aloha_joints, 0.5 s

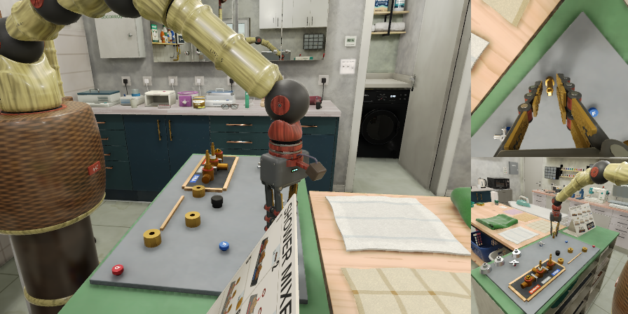R joints 18 66 13 48 0 52 -153, 790 -247 938, 1 -1 -100, -70 -71 0, 27. Torso joints 411. Base. Camera 778 -817 1307, -14 93 -33, 99 14 -2
[0.315, 1.155, 0.219, 0.837, -0.002, 0.915, -2.677, 0.20, 0.411, 0.000, 0.000, 0.000]

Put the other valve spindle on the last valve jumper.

[0.315, 1.170, 0.189, 0.858, -0.002, 0.909, -2.677, 0.05, 0.412, 0.000, 0.000, 0.000]
